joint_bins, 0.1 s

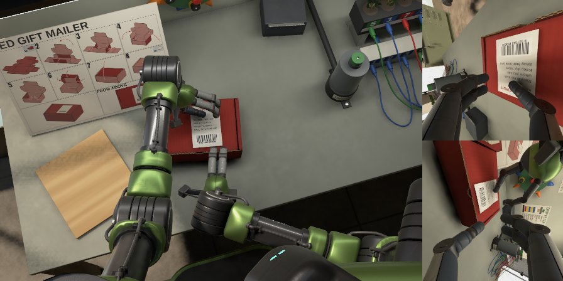R joints -56 -11 102 -21 -88 74, 404 -28 950, 82 -30 -49, 48 -11 87, 28, tips 0 -23 145, 12 22 147, -12 22 146. L joints -19 23 62 4 -85 -94, 538 -43 923, -26 -64 -72, 28 67 -69, 35, tips 0 38 149, 12 -15 146, -12 -15 146. Torso joints 787. Base. Camera 88 78 2168, 29 -8 -95, -27 -96 0

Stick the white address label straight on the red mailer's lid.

129 128 128 128 128 127 61 128 128 128 128 128 128 128 128 128 129 127 127 128 130 127 76 128 125 128 128 128 128 128 128 128 128 128 128 128
